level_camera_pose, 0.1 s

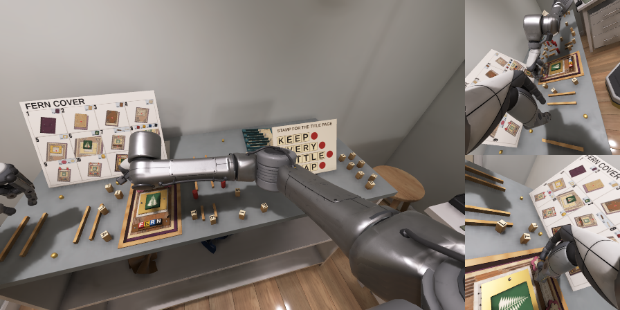R -322 509 416, 1 100 2, -85 0 52, 0, tips 18 40 123, 20 61 124, 7 49 67, -11 47 61. L -508 387 253, 0 100 0, -73 0 -69, 11, tips 15 -31 134, 17 -69 136, 7 -47 80, -11 -44 71. Base. Head -13 41. Camera 540, 0 66 75, 100 0 0
R420627354501600502415500552000t500500500i500500500m500500500r500500500 L373597313500600500427500431011t500500500i500500500m500500500r500500500 B500500500 E500500

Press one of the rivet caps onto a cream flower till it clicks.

R419629354t501510496i501490495 Lt499500500m499500500
